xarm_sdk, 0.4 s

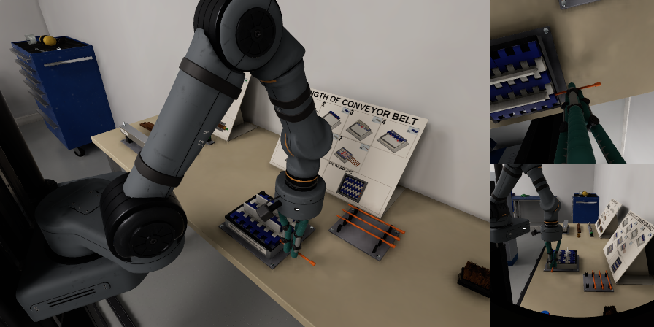R 461 -81 47, 0 0 -100, 80 -60 0, 9. Base. Camera 188 -461 589, 31 78 -55, 93 -38 -1
arm.set_servo_cartesian([460.8, -80.5, 47.0, 179.9, 0.2, 53.0])
arm.set_gripper_position(62)
base.move(0.0, 0.0, 0.0)

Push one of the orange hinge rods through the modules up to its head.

arm.set_servo_cartesian([460.1, -78.9, 47.1, 180.0, 0.1, 53.0])
arm.set_gripper_position(0)
base.move(0.0, 0.1, 0.0)
